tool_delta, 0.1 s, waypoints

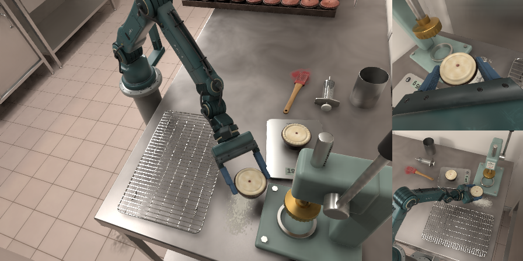R 40 652 334, 35 46 -82, -92 0 -39, 83. Camera 736, -12 78 62, 99 15 0

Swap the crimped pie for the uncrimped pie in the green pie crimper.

R510472518500500500494
